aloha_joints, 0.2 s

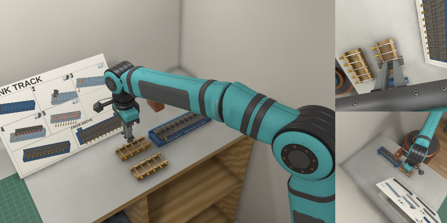R joints -32 12 90 0 77 108, 672 383 89, 0 1 -100, 97 23 0, 11. Camera -109 496 824, 73 -24 -64, -32 -95 0
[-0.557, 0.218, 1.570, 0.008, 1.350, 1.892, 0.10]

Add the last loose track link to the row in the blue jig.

[-0.451, 0.178, 1.602, -0.002, 1.356, 1.774, 0.00]
